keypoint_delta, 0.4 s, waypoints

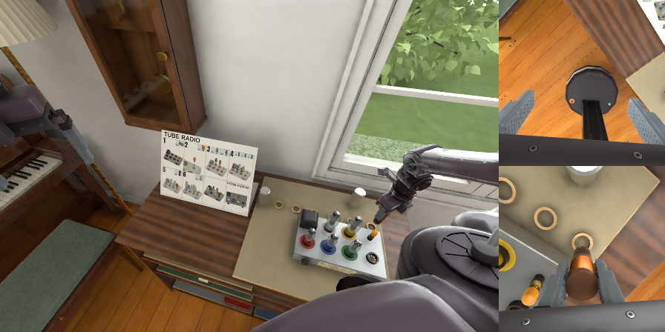R 487 678 408, 0 100 0, 92 0 40, 31. L -333 249 236, 0 100 0, 88 0 48, 110. Base. Head -29 46. Camera 798, 0 72 69, 100 0 0

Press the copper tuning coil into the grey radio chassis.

R473441448512499505486500494 L500500499500500501500500501 B500500500 E501500
